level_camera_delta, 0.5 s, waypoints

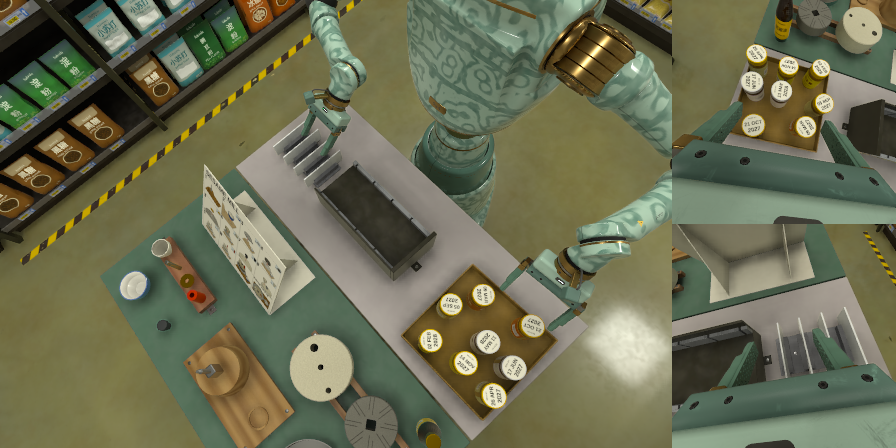R -196 1007 590, -53 72 -44, -64 0 77, 77. L 288 937 120, -43 80 -42, -71 -1 71, 110. Base. Camera 1173, -13 94 32, 99 13 0

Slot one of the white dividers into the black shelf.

R496571470499498502459 L500500500 B500500500
